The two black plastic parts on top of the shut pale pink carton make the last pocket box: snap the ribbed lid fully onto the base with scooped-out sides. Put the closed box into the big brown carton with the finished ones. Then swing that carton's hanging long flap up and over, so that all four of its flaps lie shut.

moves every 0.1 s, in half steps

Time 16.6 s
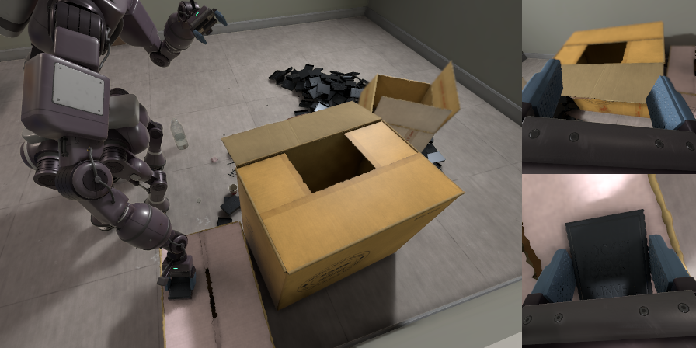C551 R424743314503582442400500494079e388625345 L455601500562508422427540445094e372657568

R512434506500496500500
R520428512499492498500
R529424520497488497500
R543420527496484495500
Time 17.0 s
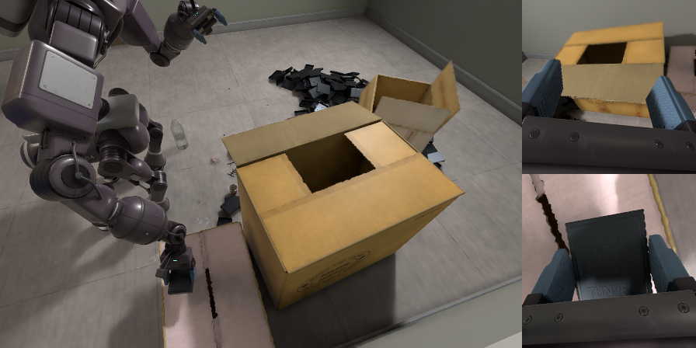C551 R428728316507581442401501489079e387612336 L455601500562507422427540445094e372657568

R551418534495480497500
R556414537493478495500
R557414539495476494500
R558414540495476494500
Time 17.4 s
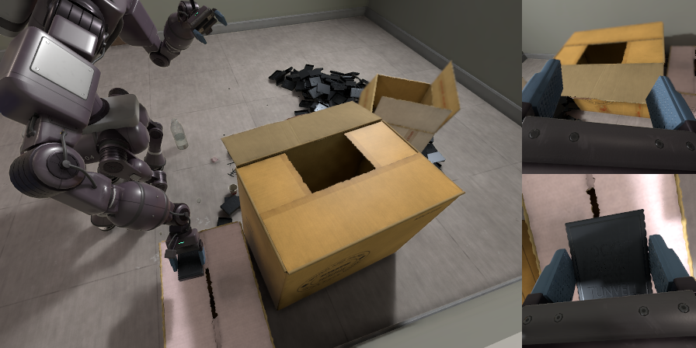C551 R439710323519578441404504474079e392598331 L455601500562508422427540445094e372657568

R560414542493476495500
R561418543495478497500
R562422548495478497500
R565426551496480498500
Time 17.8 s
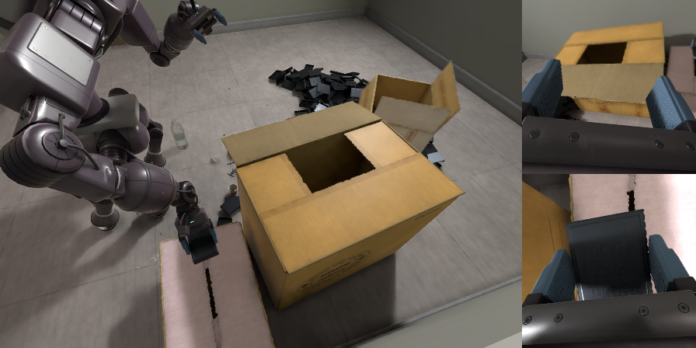C551 R452692332531575442409506458079e401584329 L455601500562508422427540445094e372657568

R568430555494482499500
R571436558496484501500
R571440561496484501500
R572440560496486501500
